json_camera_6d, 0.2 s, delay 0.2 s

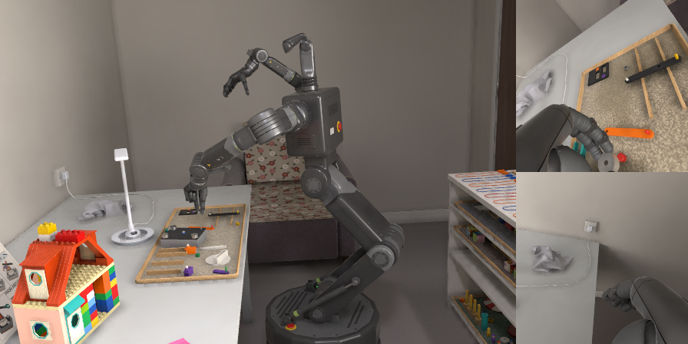R -106 -385 2457, -6 99 -16, -95 -1 30, 96, tips 15 -12 123, 21 106 124, 4 106 125, -13 107 122, -28 104 102. L -216 140 1900, 4 97 25, 36 22 -91, 18, tips 15 -31 125, 24 -64 126, 6 -64 126, -10 -43 57, -22 -42 51. Base. Camera 696, -7 -97 -24
{"right": {"position": [-0.106, -0.385, 2.457], "rotation": [-0.291, -0.171, -0.941, -0.955, -0.006, 0.297], "gripper": 0.096, "thumb": [0.015, -0.012, 0.123], "index": [0.021, 0.106, 0.124], "middle": [0.004, 0.106, 0.125], "ring": [-0.013, 0.107, 0.122], "little": [-0.028, 0.104, 0.102]}, "left": {"position": [-0.216, 0.140, 1.900], "rotation": [0.931, -0.125, 0.344, 0.364, 0.215, -0.906], "gripper": 0.018, "thumb": [0.015, -0.031, 0.125], "index": [0.024, -0.064, 0.126], "middle": [0.006, -0.064, 0.126], "ring": [-0.010, -0.043, 0.057], "little": [-0.022, -0.042, 0.051]}, "base": [0.000, 0.000, 0.000]}

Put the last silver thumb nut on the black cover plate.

{"right": {"position": [-0.107, -0.384, 2.457], "rotation": [-0.292, -0.171, -0.941, -0.955, -0.005, 0.297], "gripper": 0.096, "thumb": [0.015, -0.012, 0.123], "index": [0.021, 0.106, 0.124], "middle": [0.004, 0.106, 0.125], "ring": [-0.013, 0.107, 0.122], "little": [-0.028, 0.104, 0.102]}, "left": {"position": [-0.216, 0.180, 1.886], "rotation": [0.926, -0.157, 0.343, 0.372, 0.231, -0.899], "gripper": 0.003, "thumb": [0.016, -0.040, 0.123], "index": [0.023, -0.061, 0.125], "middle": [0.006, -0.059, 0.124], "ring": [-0.010, -0.043, 0.057], "little": [-0.021, -0.041, 0.051]}, "base": [0.000, 0.000, 0.000]}
